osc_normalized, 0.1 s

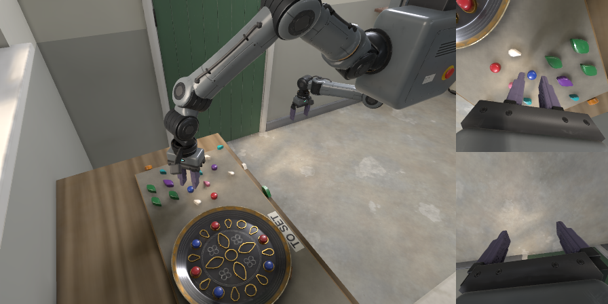R 528 -81 577, 0 0 -100, 0 100 0, 94. L 78 767 833, 0 0 -100, 72 70 0, 30. Base. Camera -474 922 1410, 68 -36 -64, -47 -88 -1

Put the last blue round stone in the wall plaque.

[0.000, 0.000, 0.000, 0.000, 0.000, 0.000, -1.00, -0.001, 0.001, -0.037, 0.000, 0.000, 0.000, 0.35, 0.000, 0.000, 0.000]
